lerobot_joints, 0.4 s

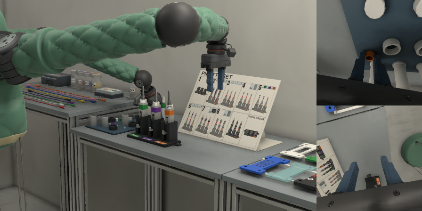R joints 123 66 -122 106 -79 85 -58, 726 -466 274, 0 0 -100, -100 -7 0, 46. L joints 90 31 -110 84 71 -52 51, 962 114 27, 41 -9 -91, 21 98 0, 17. Torso joints 708. Camera -619 -1731 591, 64 74 -20, 76 -65 0
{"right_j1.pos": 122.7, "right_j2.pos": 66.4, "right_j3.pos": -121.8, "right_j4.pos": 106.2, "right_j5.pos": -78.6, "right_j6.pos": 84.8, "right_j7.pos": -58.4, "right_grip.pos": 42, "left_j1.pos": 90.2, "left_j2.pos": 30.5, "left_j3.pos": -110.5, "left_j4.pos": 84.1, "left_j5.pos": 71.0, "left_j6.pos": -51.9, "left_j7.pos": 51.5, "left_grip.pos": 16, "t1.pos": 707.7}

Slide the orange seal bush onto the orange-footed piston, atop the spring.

{"right_j1.pos": 122.8, "right_j2.pos": 66.4, "right_j3.pos": -121.7, "right_j4.pos": 106.3, "right_j5.pos": -78.6, "right_j6.pos": 84.8, "right_j7.pos": -58.4, "right_grip.pos": 42, "left_j1.pos": 94.0, "left_j2.pos": 31.1, "left_j3.pos": -109.3, "left_j4.pos": 87.8, "left_j5.pos": 73.0, "left_j6.pos": -55.7, "left_j7.pos": 52.7, "left_grip.pos": 0, "t1.pos": 707.1}
